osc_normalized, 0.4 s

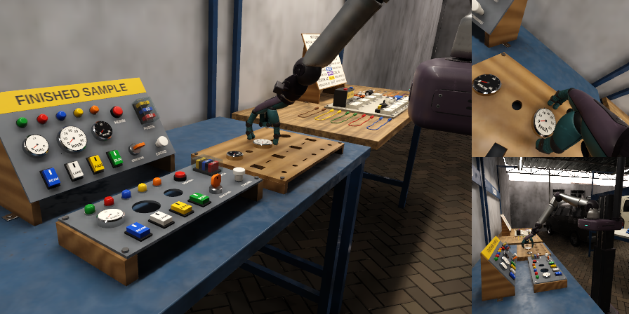R 595 -243 26, 0 1 -100, 100 0 0, 70, tips 15 4 125, 24 89 125, 6 89 125, -10 40 66, -21 39 60. Base. Camera 58 682 335, 53 -78 -33, -82 -57 4

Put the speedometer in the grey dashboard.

[-0.001, 0.005, -0.013, 0.000, 0.000, 0.000, -0.46, 0.000, 0.000, 0.000, 0.000, 0.000, 0.000, 0.000, 0.000, 0.000, 0.000, 0.000, 0.000, 0.000, 0.000, 0.000, 0.000, 0.000, 0.000]
